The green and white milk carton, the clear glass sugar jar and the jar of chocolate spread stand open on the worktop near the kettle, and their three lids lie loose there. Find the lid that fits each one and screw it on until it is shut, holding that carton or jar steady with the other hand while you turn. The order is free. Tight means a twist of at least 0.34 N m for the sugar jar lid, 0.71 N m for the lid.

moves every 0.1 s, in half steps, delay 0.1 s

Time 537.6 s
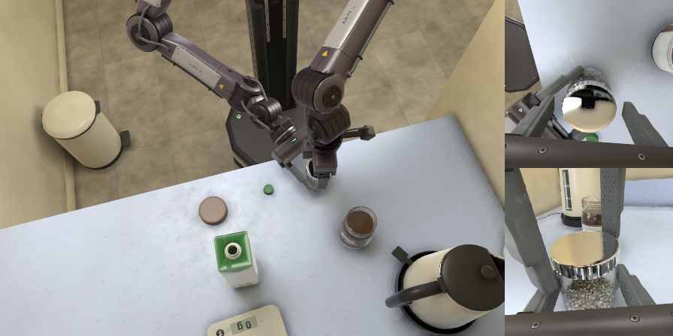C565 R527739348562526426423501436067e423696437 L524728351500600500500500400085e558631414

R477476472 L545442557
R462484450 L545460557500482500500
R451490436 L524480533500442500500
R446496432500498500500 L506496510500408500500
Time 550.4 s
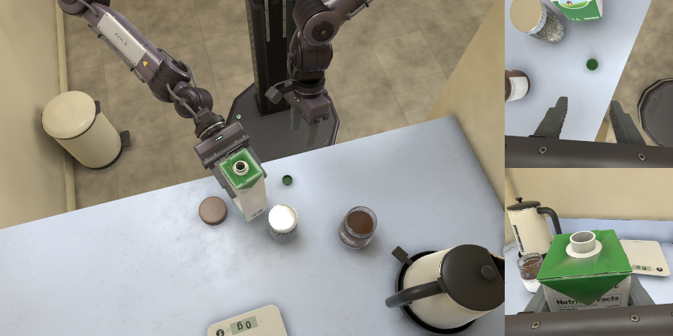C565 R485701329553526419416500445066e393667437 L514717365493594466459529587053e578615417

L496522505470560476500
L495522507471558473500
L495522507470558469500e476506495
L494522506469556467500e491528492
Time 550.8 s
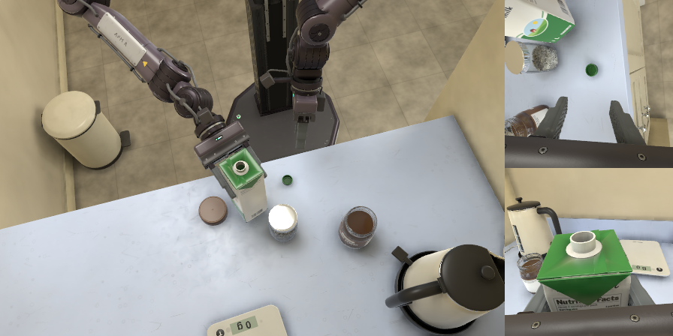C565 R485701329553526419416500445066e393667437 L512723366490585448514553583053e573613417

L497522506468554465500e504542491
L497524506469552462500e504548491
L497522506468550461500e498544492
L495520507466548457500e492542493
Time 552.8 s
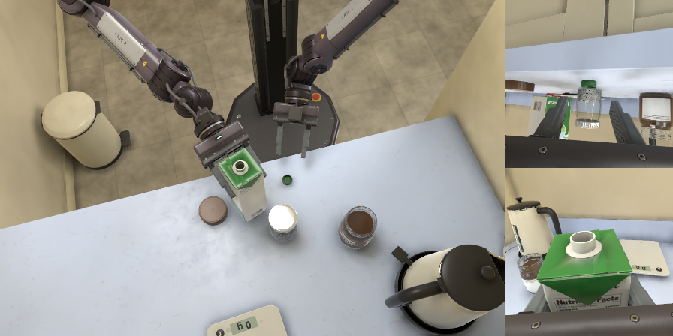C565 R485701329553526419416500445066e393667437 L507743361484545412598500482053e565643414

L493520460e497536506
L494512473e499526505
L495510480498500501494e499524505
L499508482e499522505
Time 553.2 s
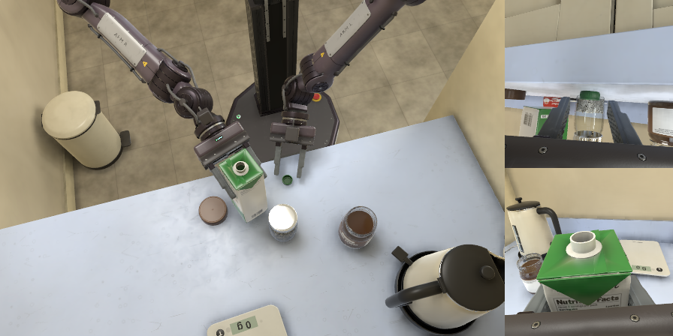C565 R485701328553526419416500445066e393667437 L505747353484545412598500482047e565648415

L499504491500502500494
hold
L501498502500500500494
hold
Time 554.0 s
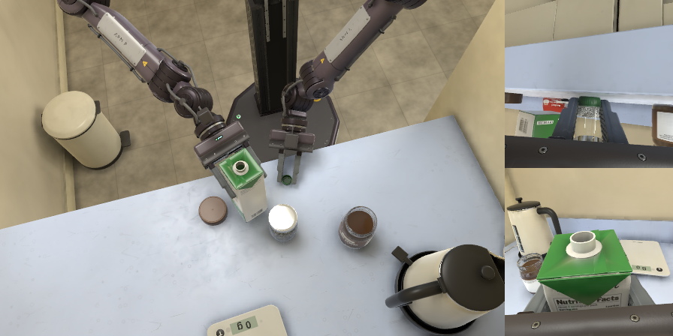C565 R485701329553526419416500445066e393667437 L504748350484545412598500481026e565651416

L503466505500500500494e527490498
L502440508500498507500e550488499
L503446510501484534500e558508508
L503464512505470564500
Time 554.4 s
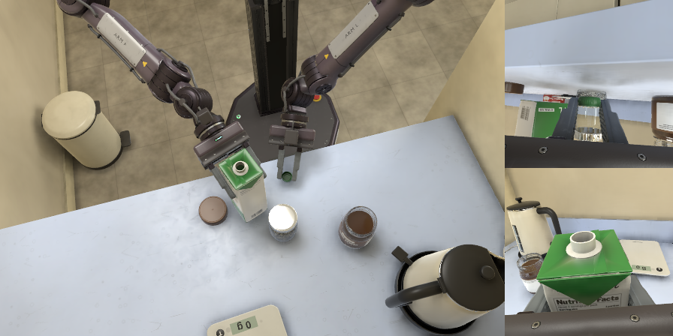C565 R484701329553526419416500445066e393667437 L504742350483545412598501482026e571648416

L504476514507464577500
L502478515508464581500
L502478515506466582500
L503478517506466582500
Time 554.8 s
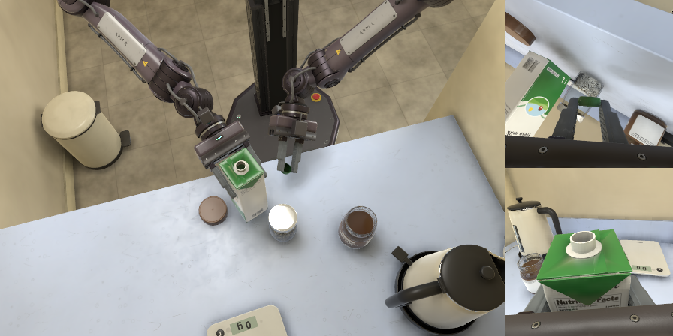C565 R485701329553526419416500445066e393667437 L505735353483540410580559511026e582657420

L505480516509468583500
L505486513509468583500
L506490510507470584500e511548526
L505494509506472582500e507548528
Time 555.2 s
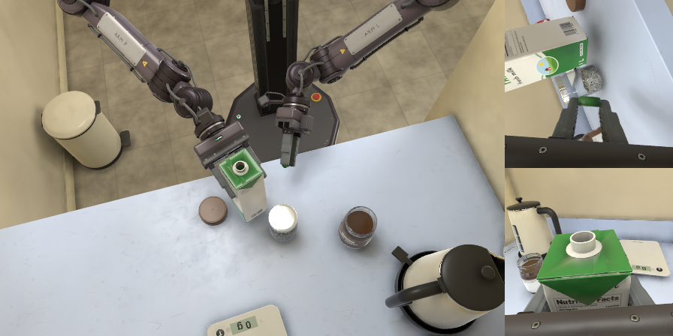C565 R485701329553526419416500445066e393667437 L505732355483534408525592530026e586667426

L506498506509472583500e506552534
L505502504509472583500e502554540
L507506500507474584500
L507508500508476586500e498550540
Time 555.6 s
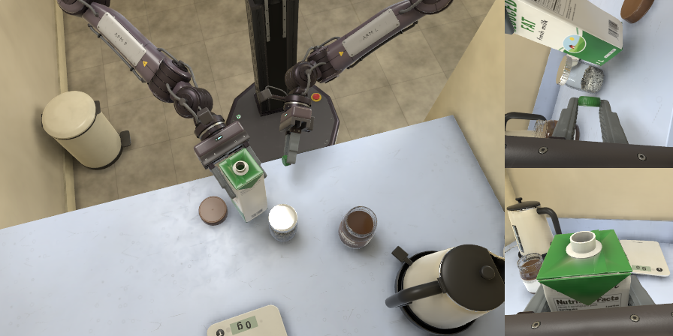C565 R485701329553526419416500445066e393667437 L506732355483529406459585534026e587678434

L507510500508478586500e497544539
L508512498508478586500e493542539
L506512499508480586500e489540541
L506514499508482581500e485536539
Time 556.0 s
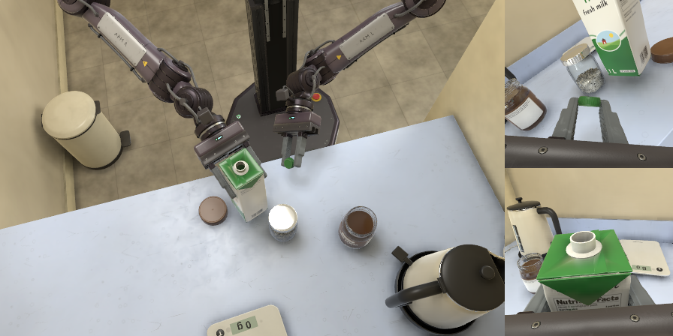C565 R485701329553526419416500445066e393667437 L508735354482524405415545527026e587686441

L505528501506488559500e480528530
L504540502504492535500e474522520
L504542502502496515500
L502536503
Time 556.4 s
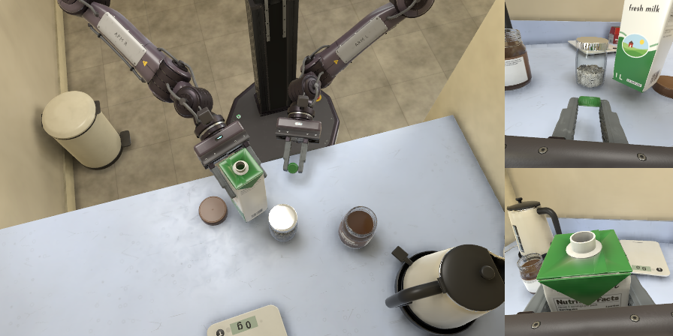C565 R485701329553526419416500445066e393667437 L508742354482520404402500518026e581693448

L502526503
L502516503500500500523
L502508503
hold
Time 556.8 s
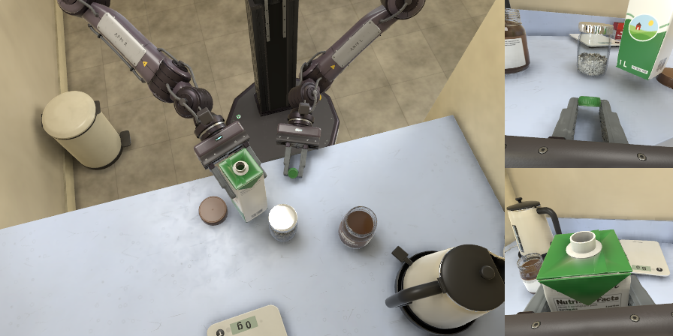C565 R485701329553526419416500445066e393667437 L509748354482520404402500518026e579695450

hold
hold
hold
L502492503
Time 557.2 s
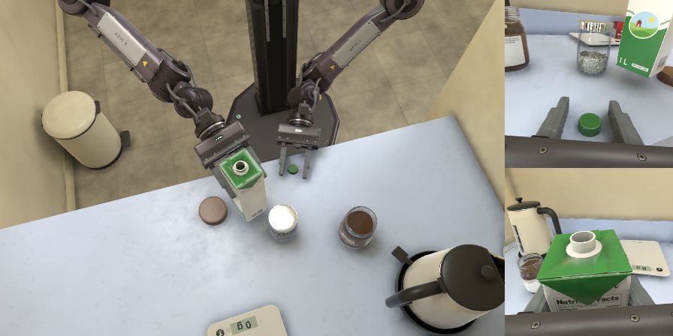C565 R485701329553526419416500445066e393667437 L509748354482520404402500518049e578695449

L501472506
L502454508502502499500
L504458507519504496500e548474484
L503470505535506493500e558466480
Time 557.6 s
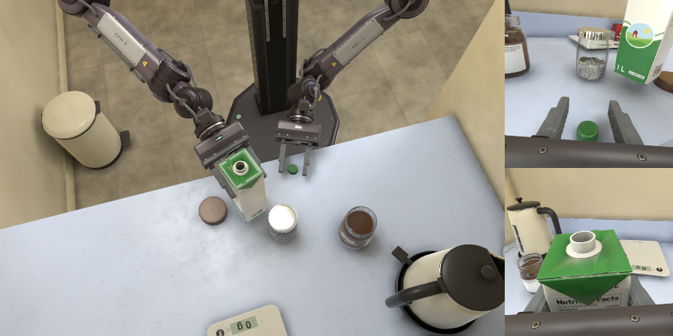C565 R485701329553526419416500445066e393667437 L509742354481523404402500519049e586692448

L500478504545508490500
L500482507550510487500
L500480507550510487500e508504514
L502480508550508487503e468532525
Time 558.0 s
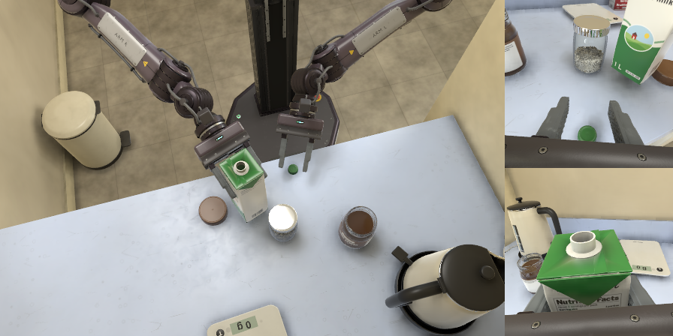C565 R485701329553526419416500445066e393667437 L508738355479551417403500524049e594687447

L503482510551508484500e428546523
L506482510550510483500e389544509
L506482510553510483500e363524491
L507482512551510484500
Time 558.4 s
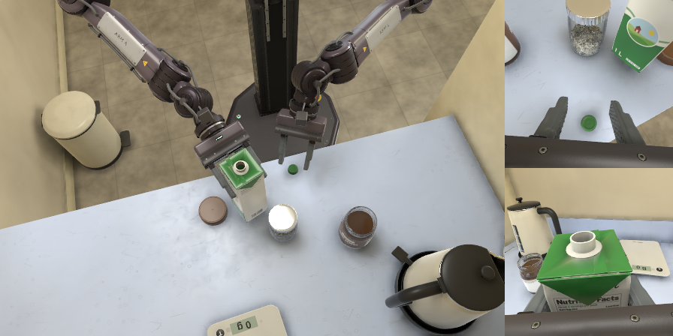C565 R485701329553526419416500445066e393667437 L509733356484583447405501531052e573696450

L500488512532508488500e412480463
Le481474460
L503496505502500499500e518472459
Le526466457
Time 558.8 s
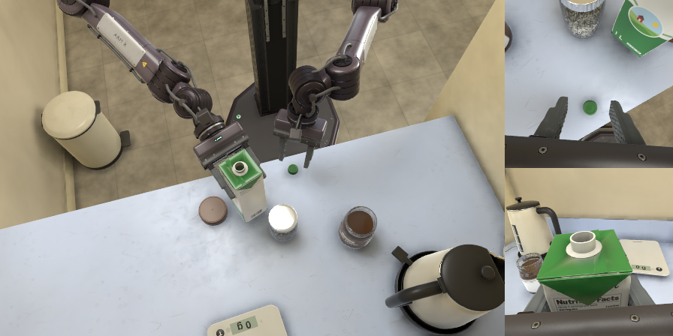C565 R484701328553526419416500445066e393667437 L509732357488593465406501535052e562693445

Le530462457
L499498503e532458456
Le533456458
Le531454459
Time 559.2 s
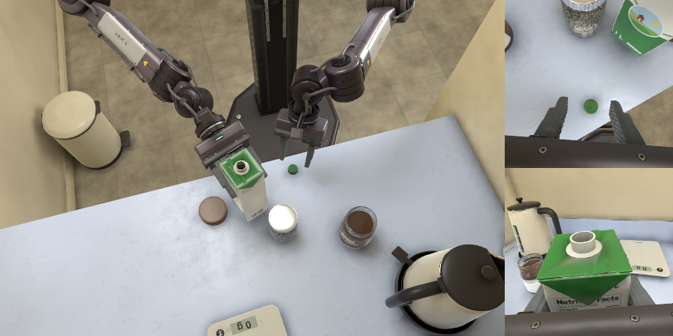C565 R485701329553526419416500445066e393667437 L510732357487593465406500535052e569686437

Le531450461
Le529446462
Le523444464
Le519442466
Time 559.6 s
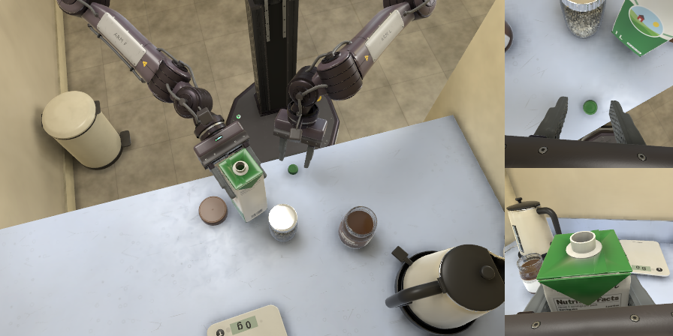C565 R485701329553526419416500445066e393667437 L510732357488593465406500535052e578673427

Le514440469
Le511438471
Le507438473
Le501436474
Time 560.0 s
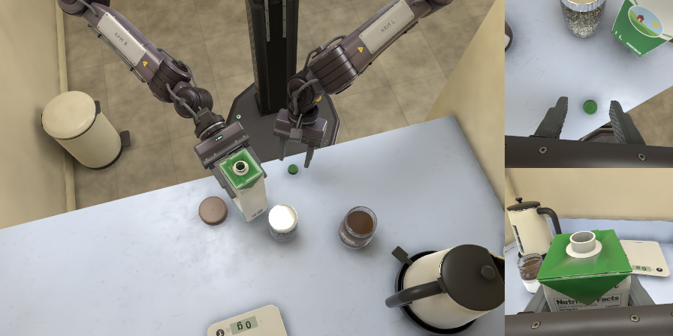C565 R485701329553526419416500445066e393667437 L509732357487593465406500535052e581663423

Le496436477
Le490432478
L504492507513504495500e467444480
L507484508534506487500e425458479
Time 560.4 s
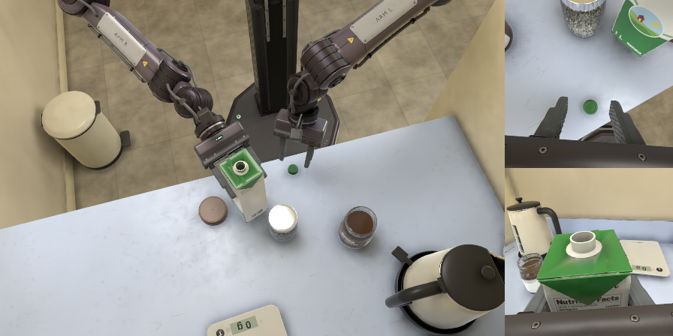C565 R485701329553526419416500445066e393667437 L510732357488593466406501535052e579646417

L503482510534506487500
R499494503 L501488509
hold
L506496506500500500500
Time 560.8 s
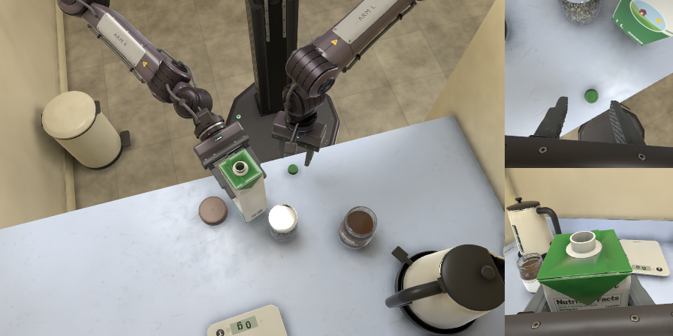C565 R484701328553526419416500445066e393667437 L510729357493598484408500538052e571643415

hold
L500498504
L500518507
L499546514
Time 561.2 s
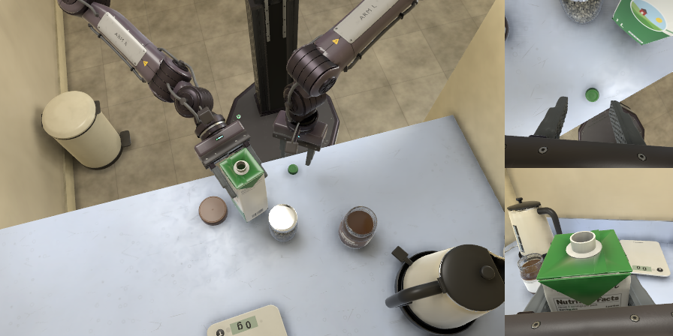C565 R485701329553526419416500445066e393667437 L510729358493598484408500538052e570643415

L499562519
L501564518500502500494
L503552512
L500536507
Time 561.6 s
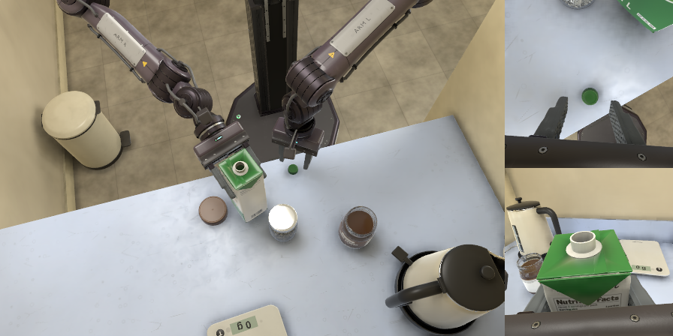C565 R485701329553526419416500445066e393667437 L510743360494599484408500539052e569651416

L499526503
L500524500498500501495
L502518499
hold
